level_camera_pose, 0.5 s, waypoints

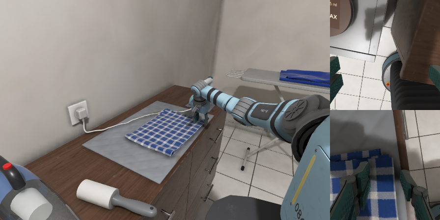R 205 476 873, 19 91 37, 78 9 -62, 45. L -318 403 74, 0 100 0, 31 0 95, 120. Camera 512, 1 43 90, 100 -2 0
R551619468519591537578509438045 L421601269500600500531500595120

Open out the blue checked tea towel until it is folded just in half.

R551619469513590542579516441045
